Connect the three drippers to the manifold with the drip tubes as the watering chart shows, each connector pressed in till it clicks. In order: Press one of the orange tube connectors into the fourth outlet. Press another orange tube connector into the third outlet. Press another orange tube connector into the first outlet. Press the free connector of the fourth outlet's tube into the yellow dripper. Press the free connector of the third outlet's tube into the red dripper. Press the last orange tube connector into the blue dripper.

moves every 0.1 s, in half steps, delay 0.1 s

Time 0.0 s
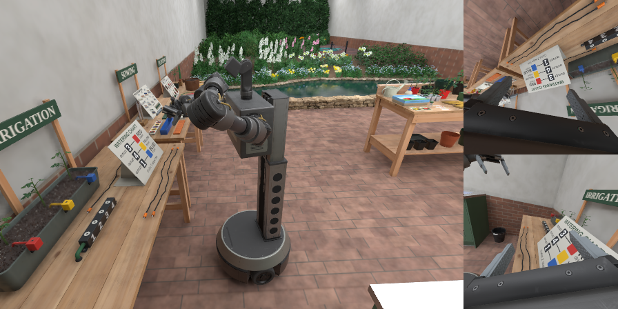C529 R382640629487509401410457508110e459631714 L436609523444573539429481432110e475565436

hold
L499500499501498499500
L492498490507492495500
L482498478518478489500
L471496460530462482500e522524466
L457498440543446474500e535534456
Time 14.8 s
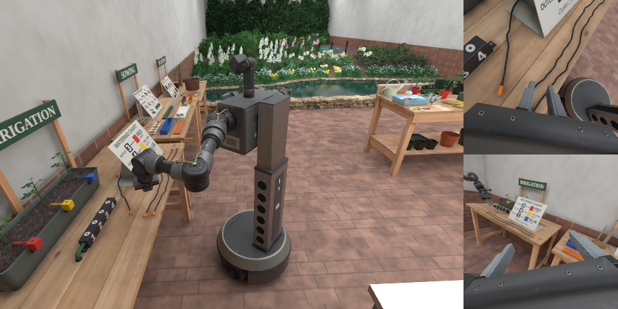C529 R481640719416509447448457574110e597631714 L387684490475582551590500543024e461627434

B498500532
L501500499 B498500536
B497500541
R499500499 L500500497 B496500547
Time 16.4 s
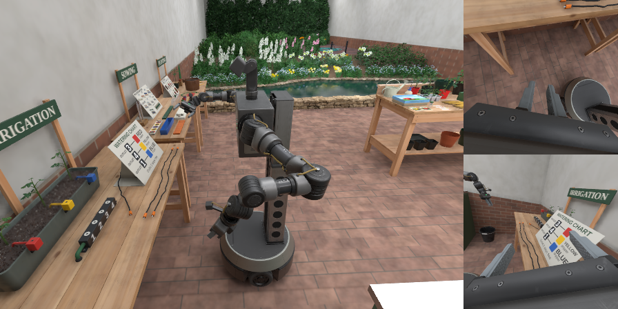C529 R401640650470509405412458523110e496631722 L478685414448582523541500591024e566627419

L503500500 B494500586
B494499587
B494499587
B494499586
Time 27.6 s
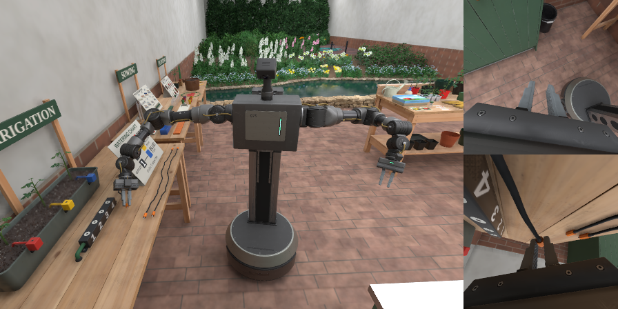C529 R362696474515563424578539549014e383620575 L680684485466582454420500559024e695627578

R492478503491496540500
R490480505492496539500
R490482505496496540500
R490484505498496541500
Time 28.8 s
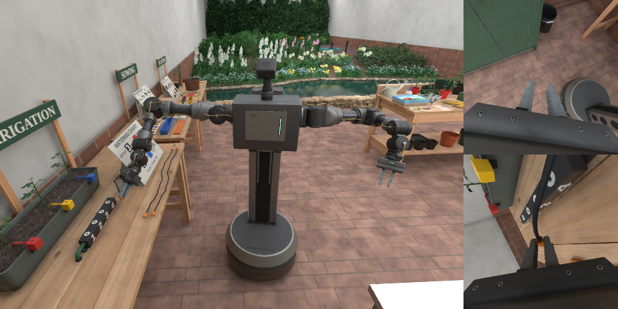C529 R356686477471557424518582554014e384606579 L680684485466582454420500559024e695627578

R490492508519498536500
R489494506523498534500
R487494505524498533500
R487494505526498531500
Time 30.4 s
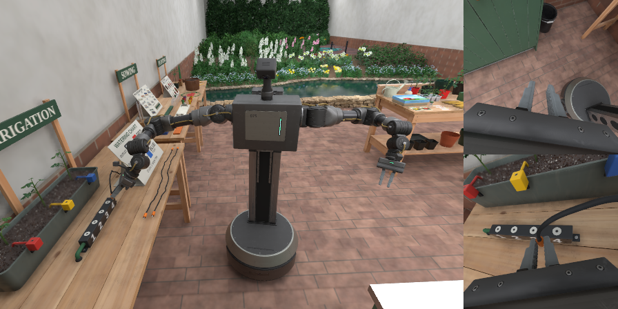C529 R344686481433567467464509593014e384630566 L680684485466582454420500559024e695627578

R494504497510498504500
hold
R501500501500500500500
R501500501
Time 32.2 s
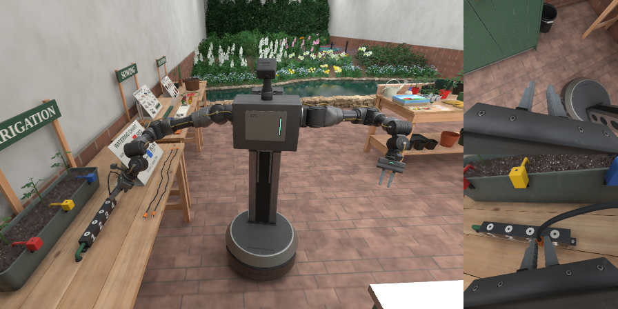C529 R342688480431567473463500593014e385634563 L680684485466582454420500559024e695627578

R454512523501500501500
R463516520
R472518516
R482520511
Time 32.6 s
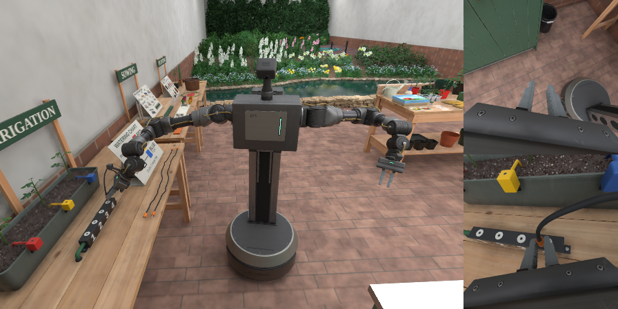C529 R334690484431567473463499593014e384631566 L680684485466582454420500559024e695627578

R489518506
R496516504
R499514501
R501514499
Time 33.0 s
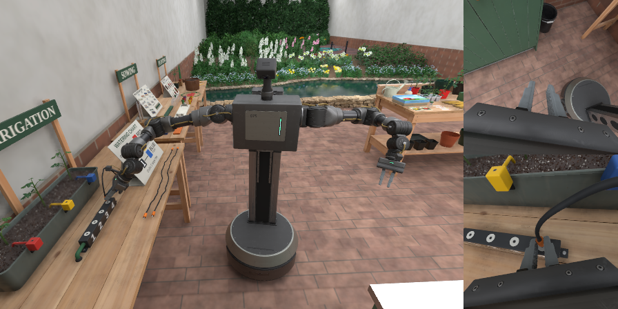C529 R332694486431567473463499593014e384631567 L680684485466582454420500559024e695627578

R501516499
R500520503
R500524503
R499528501
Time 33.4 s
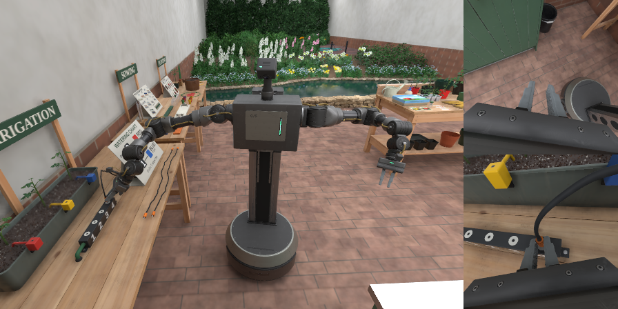C529 R332696486430566473463500593014e384632567 L681685485466582454420500559024e695627578

R499528501
R499528501
hold
hold
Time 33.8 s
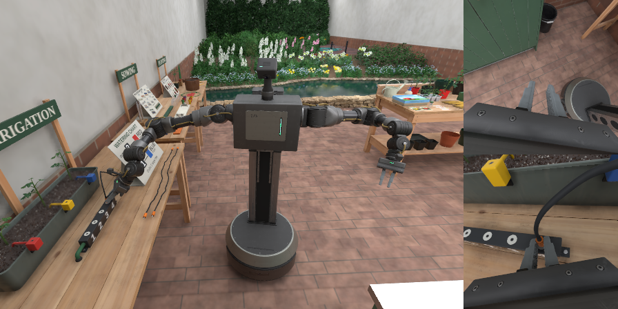C529 R332697486430566472463500593014e384632567 L681685485466582454420500559024e695627578

hold
R499518501
R499508501
R499498501
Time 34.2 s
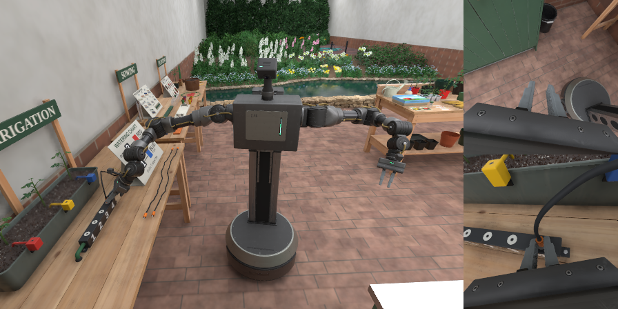C529 R332697486430566472463500593014e384632567 L681685485466582454420500559024e695627578

R499496501
hold
hold
R499496501500500500511
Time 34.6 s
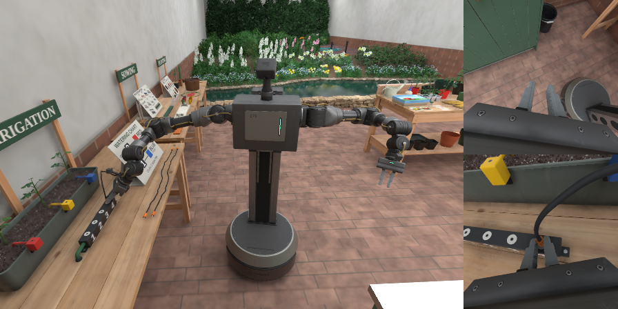C529 R332697486432568473463499593014e384632567 L680684485466582454420500559024e695627578

hold
hold
R499496501500502503500
hold
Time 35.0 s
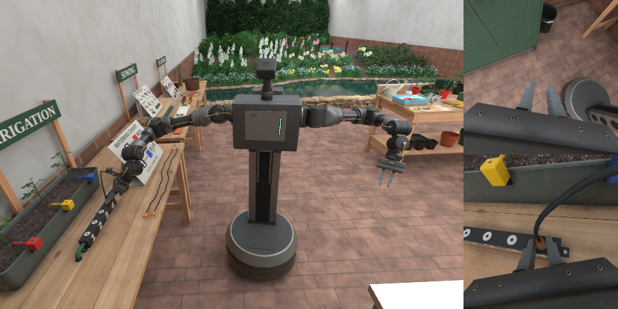C529 R332696486432568473463500593025e384632567 L680684485466582454420500560024e695627578

hold
hold
R501500499
L501500501
hold
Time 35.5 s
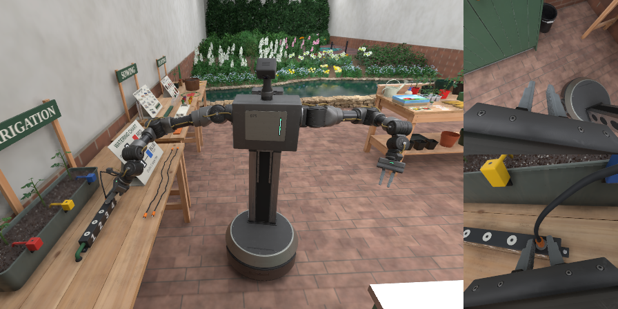C529 R332696486431567473463499593025e384632567 L680684485466582454420500560024e695627578

R509492505 L500500500
R525476512
R533466514491502498500
R533468511480508492500
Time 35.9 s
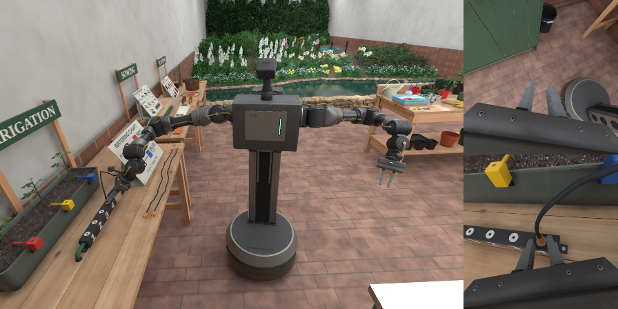C529 R335693487431567473463500593025e384630568 L680684485466582454420500559024e695627578

R530476506470512489500
R526480502465514488500
R525484499465514485500
R527484497464512483500
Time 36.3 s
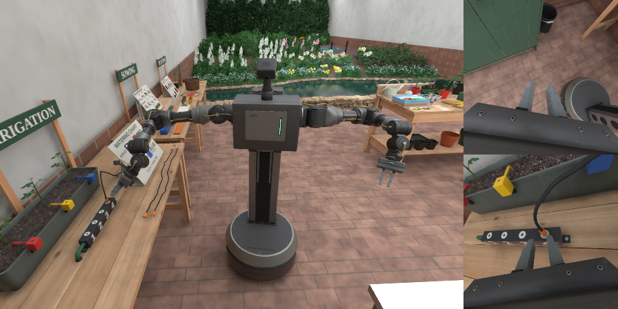C529 R341688488433565465472522593025e383622573 L680684485466582454420500559024e695627578

R528484496465512482500
R528484496466512480500
R529488491466512478500
R529488491466512478500
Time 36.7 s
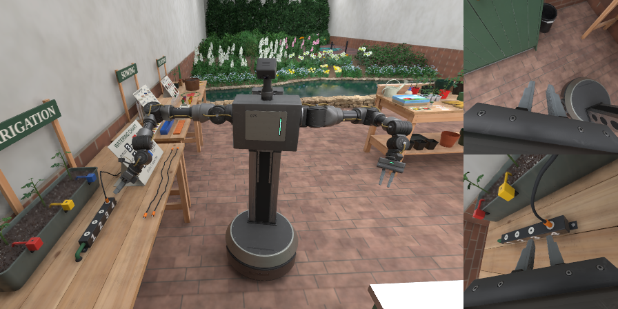C529 R346685487438564455485547587025e383612576 L680684485466582454420500559024e695627578

R531490490468512476500
R531490490471512476500
R531490490472512474500
R532492489472512472500
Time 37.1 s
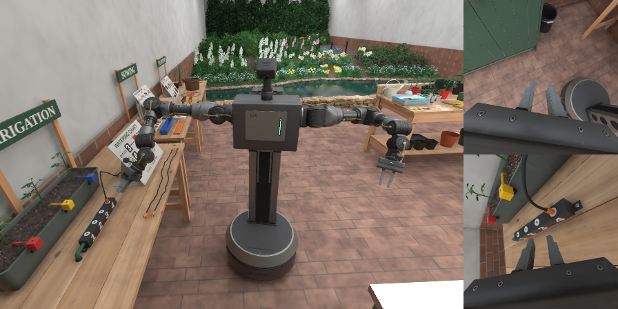C529 R353683485444563446501566575025e383606578 L680684485466582454420500559024e695627578

R532492489473512470500
R535494488474512469500
R535494488477512469500
R535494486479512467500
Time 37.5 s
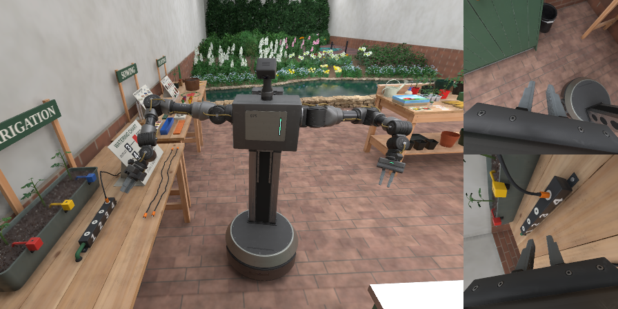C529 R359682483452563439523576561025e384603579 L680684485466582454420500559024e695627578

R535496486480512466500
R533498487481512464500
R533498487484512464500
R532500489487514464500
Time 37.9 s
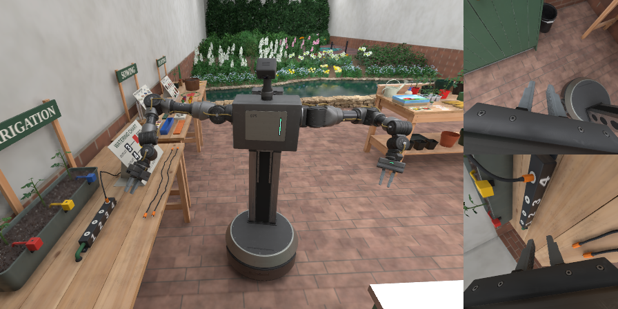C529 R366681480462564434546575547025e384602580 L680684485466582454420500559024e695627578

R533502487488514462500
R532504489488514462500
R529504489491514462500
R529506489494514462500
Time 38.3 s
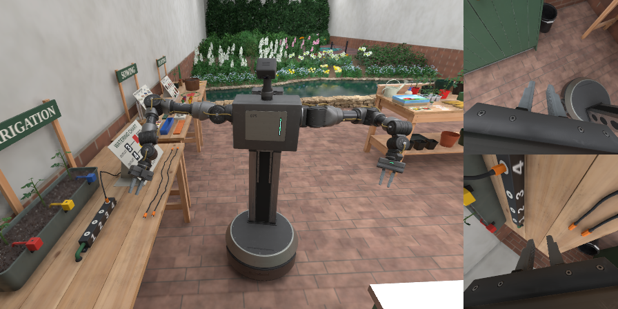C529 R373682478472567431568564535025e384603580 L680684485466582454420500559024e695627578

R528508490495516463500
R528512490497516462500
R525514490500516462500
R521518492501516463500
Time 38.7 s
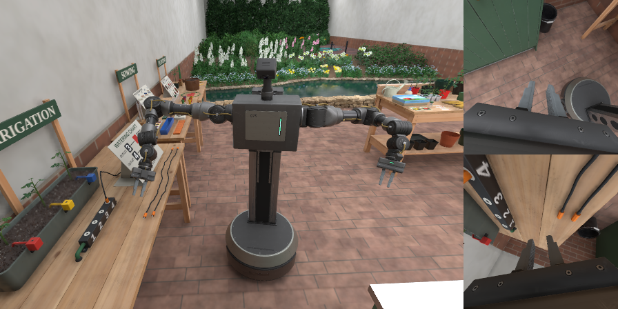C529 R379684476483571432586544525025e384605579 L680684485466582454420500559024e695627578

R518522492504518463500
R518526492504520463500
R514530494505520464500
R511536494508520464500
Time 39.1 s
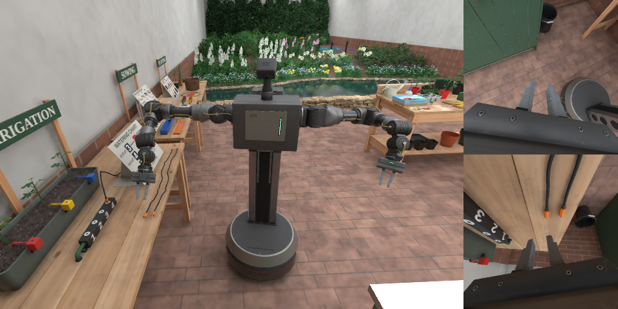C529 R382688474493576435597520513025e383611577 L680684485466582454420500559024e695627578

R508534494508518470500
R506526497508514480500
R503516500505508488500
L500500500
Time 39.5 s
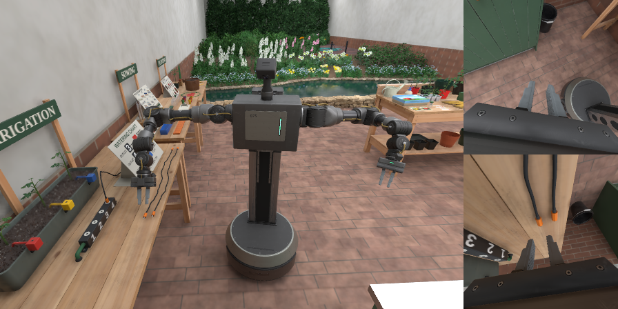C529 R384694473501579439600501503025e383618574 L680684485466582454420500559024e695627578

hold
hold
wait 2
R500518492494498500500
R501538482486498501500
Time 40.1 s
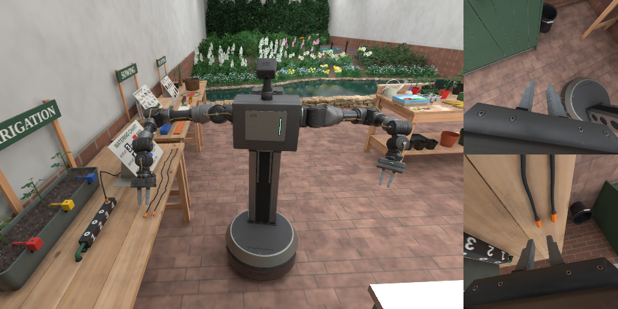C529 R384695473501579439600500502025e383619574 L680684485466582454420500559024e695627578

R502552480483498501500
R501552484484498499500
R500544494490498499500
R501534499
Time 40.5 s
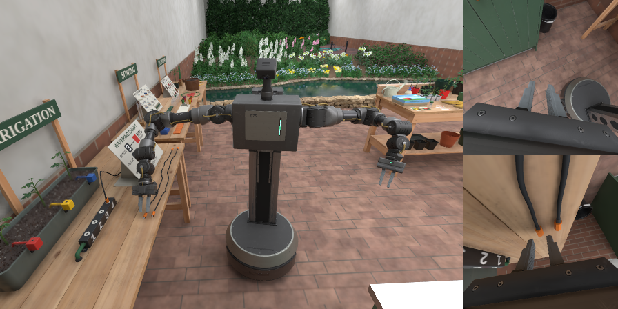C529 R384705469503573432600500504025e383624573 L680684485466582454420500559024e695627578

R500520500
R500514500
hold
hold
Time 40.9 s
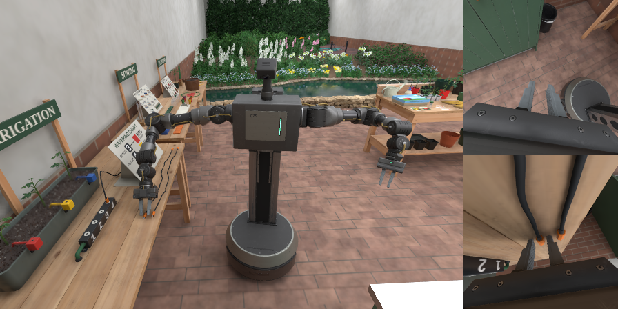C529 R384709469503572431600500504025e383628572 L680684485466582454420500559024e695627578

hold
R500500500500500500476
hold
hold
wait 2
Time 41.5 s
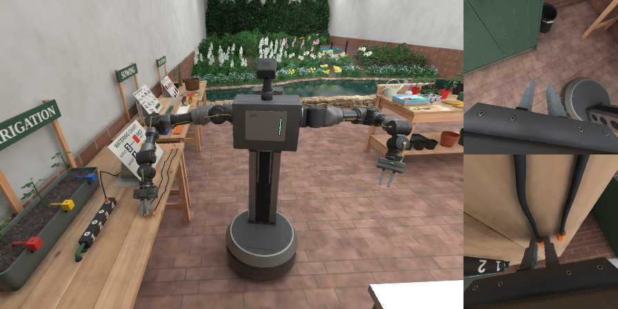C529 R384709469503572431600500504014e384628572 L680684485466582454420500559024e695627578

hold
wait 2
R500480500497500503500
R500464500498498509500
R499458501497492519500
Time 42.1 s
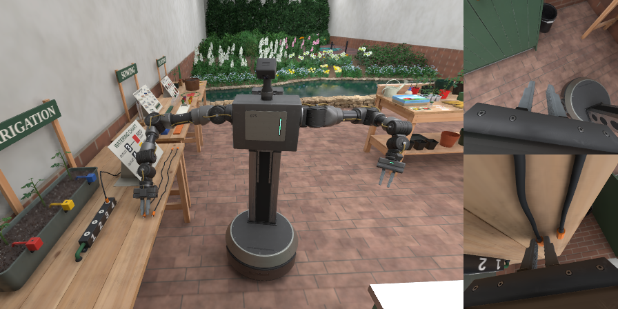C529 R384707469502572430600501504014e383627573 L680684485466582454420500559024e695627578

R496462502494486530500
R492468500493484534500
R489470501493484537500
R487474499496484537500
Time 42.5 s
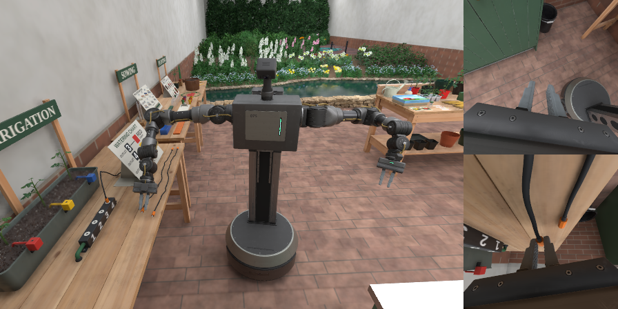C529 R383699470494569428597522513014e383621575 L680684485466582454420500559024e695627578

R484474499499486540500
R483476498501486541500
R481476497502486540500
R480478495503488538500
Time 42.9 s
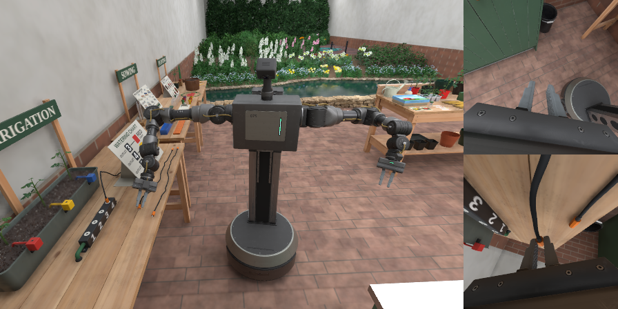C529 R380694469483565426585547522014e383618575 L680684485466582454420500559024e695627578

R479480497505488539500
R477482498508488539500
R476482497509488538500
R474484496512490538500
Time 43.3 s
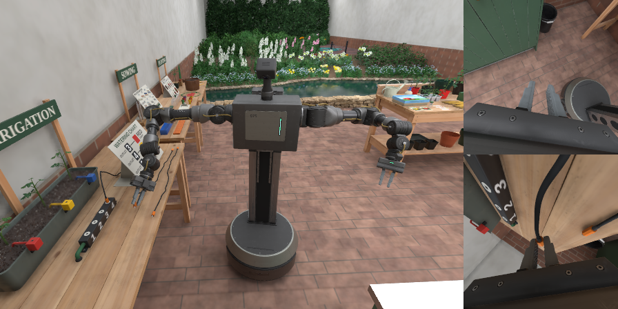C529 R375690469472562427567567531014e383617576 L680684485466582454420500559024e695627578

R474484496513490539500
R474486496515490538500
R474488496516490536500
R473488494519490536500
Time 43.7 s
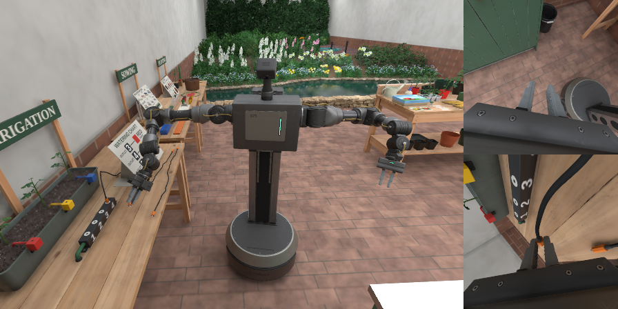C529 R370687468461560430545578543014e383619575 L680684485466582454420500559024e695627578

R473486494520490534500
R473490497521490533500
R471490496524490533500
R473492497526490531500
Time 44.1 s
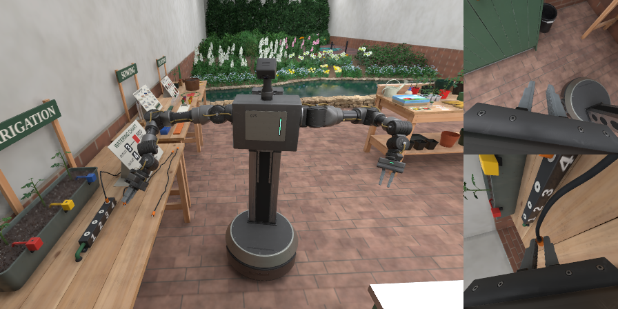C529 R364685467452560436522579557014e383622573 L680684485466582454420500559024e695627578

R473492494527490530500
R473492494528490528500e502518474
R471494496530490527500
R474494496531490525500
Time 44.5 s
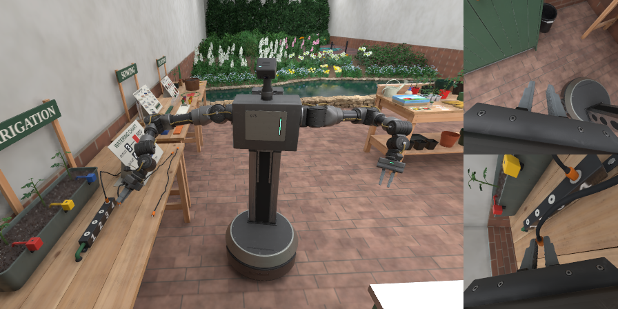C529 R359683466444561443502569572014e383627569 L680684485466582454420500560024e695627578

R473498497532488524500
R474500496534488522500
R474502496534488520500
R474502496534488520500
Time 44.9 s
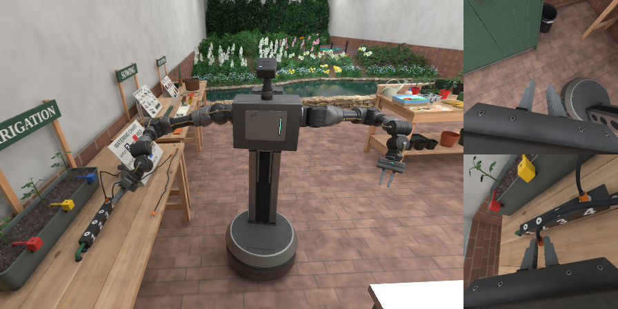C529 R353683465439563452485550585014e384631563 L680684485466582454420500559024e695627578

R474504496535488518500
R474508496536488517500
R473510494538488515500
R473514494537486512500
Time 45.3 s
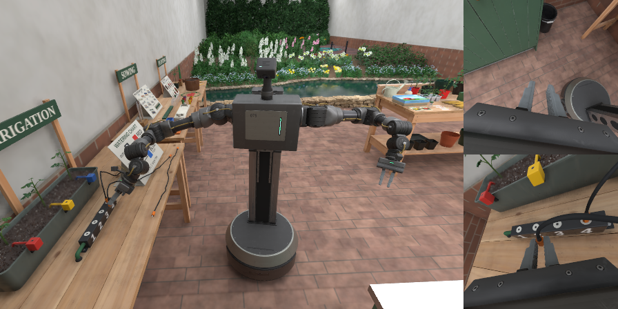C529 R348684464435566463473526593014e385634555 L680684485466582454420500559024e695627578

R474514496536486511500
R481512497527490509500
R489508498519494506500
R496504499509496502500
